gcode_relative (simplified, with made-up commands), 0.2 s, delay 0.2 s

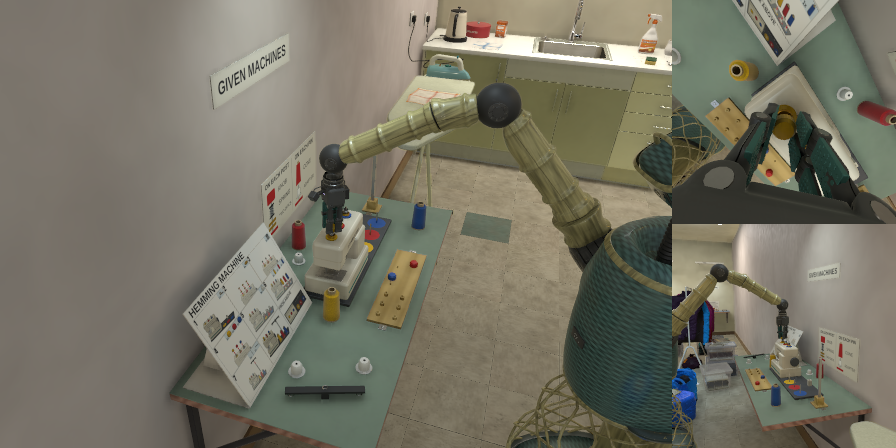R 812 -466 1012, 1 0 -100, 24 -97 0, 25. Base. Camera 921 979 1933, -7 -84 -54, -100 7 2

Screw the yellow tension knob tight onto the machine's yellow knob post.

G91 G1 X0.1 Y-0.5 Z0.0 A0.4 B-0.2 C-23.8 S0.0
